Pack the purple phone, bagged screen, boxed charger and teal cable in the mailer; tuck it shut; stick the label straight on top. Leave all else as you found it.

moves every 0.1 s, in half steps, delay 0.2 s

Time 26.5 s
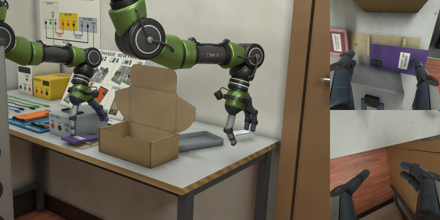C513 R563595569522594526566466567068t500457645i512542646m488542646e487522525 L437608629523597504437518424126t500574646i512427647m488427647e374529584

L486484484516540488500t500489499i500510499m500511499
L479478477520556488500t500489499i500510499m500511499
L473476472521568493500t500490500i500510500m500510500
L469476470520574500500t500491501i500507501m500507501
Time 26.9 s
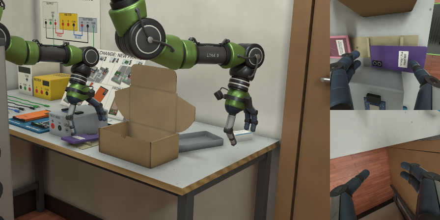C513 R563595569522594526566466567068t500457645i512542646m488542646e487522525 L436607628528596506428525435105t500562646i512439647m488440647e371529581

L469480472517574510500t500497500i500503500m500503500
L471486474514574518500t500491500i500507500m500507500
L475494477513574522500t500480499i500515500m500515500
L480500479511574526500t500502500i500499500m500499500
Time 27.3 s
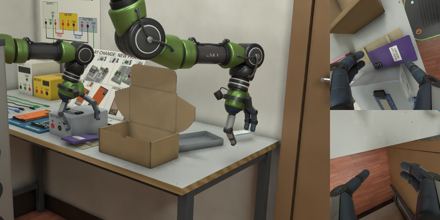C513 R563595569522594527566466567068t500457645i512542646m488542646e487522525 L432603623529596504408529473088t500553646i512447647m488448647e364528576

L484504482511574526500i500495500
L488508484509574525500
L492510487509574525500
L493512489509574523500
